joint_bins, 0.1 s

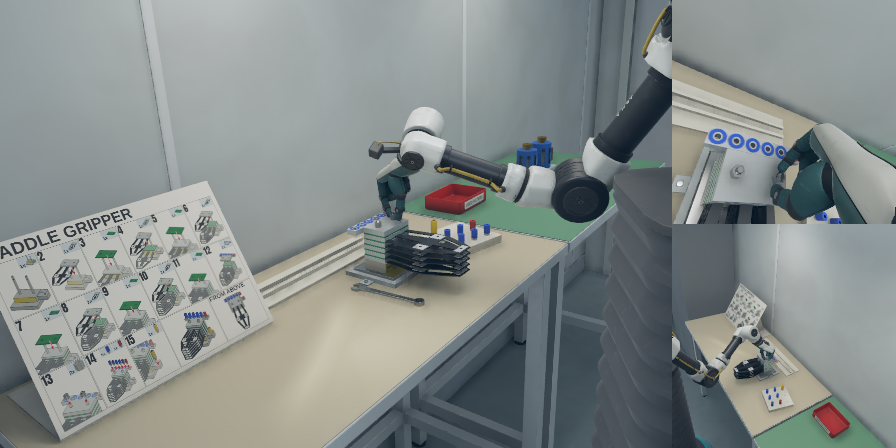R joints 23 12 88 -16 -87 46, 520 -389 979, -1 0 -100, 62 -78 -1, 8, tips 13 30 124, 16 62 125, 7 44 63, -9 42 56, -22 42 51. Torso joints 463. Base. Camera 383 853 1394, 20 -92 -33, -98 -19 -7

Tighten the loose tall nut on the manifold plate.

124 142 133 164 137 93 23 128 128 128 128 128 128 128 128 128 128 128 128 128 128 128 128 128 128 128
